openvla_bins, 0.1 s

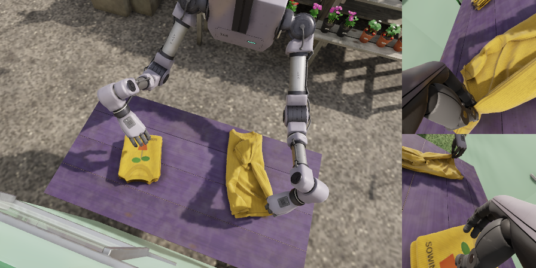R -246 6 1068, 4 45 89, 65 67 -36, 36, tips 15 21 124, 23 73 125, 5 72 125, -13 73 122, -34 74 110. L 296 296 1053, 3 48 88, 98 -19 7, 0, tips 14 -37 125, 21 -51 126, 5 -50 127, -11 -47 121, -28 -49 109. Base. Camera 1138, 1 -41 -91

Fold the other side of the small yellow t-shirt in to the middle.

128 128 128 128 128 128 96 128 128 128 128 128 128 128 128 128 128 128 128 128 128 128 126 128 128 127 130 130 1 128 128 128 128 128 128 128 128 128 128 128 128 128 128 128 128 128 128
